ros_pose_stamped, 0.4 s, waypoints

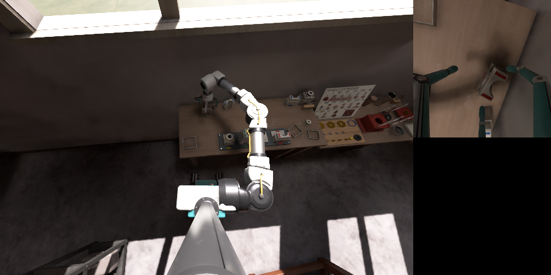R 661 -1 105, 0 0 -100, 99 -16 0, 135, tips 0 -74 199, 64 37 200, -64 37 199. Base. Camera 47 -4 1061, 36 1 -93, 1 -100 0
pose: {position: {x: 0.6614, y: -0.0006, z: 0.1051}, orientation: {x: -0.762, y: -0.647, z: -0.001, w: 0.001}}
gripper: {position: 0.1347}
thumb: {thumb_x: 0.0000, thumb_y: -0.0735, thumb_z: 0.1994}
index: {index_x: 0.0644, index_y: 0.0366, index_z: 0.1996}
middle: {middle_x: -0.0639, middle_y: 0.0367, middle_z: 0.1995}
base: {forward: 0.0000, left: 0.0000, turn_left: 0.000}

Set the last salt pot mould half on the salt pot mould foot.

pose: {position: {x: 0.6630, y: -0.0034, z: 0.0629}, orientation: {x: -0.763, y: -0.647, z: -0.001, w: 0.000}}
gripper: {position: 0.1349}
thumb: {thumb_x: 0.0000, thumb_y: -0.0737, thumb_z: 0.1994}
index: {index_x: 0.0646, index_y: 0.0369, index_z: 0.1998}
middle: {middle_x: -0.0647, middle_y: 0.0365, middle_z: 0.1997}
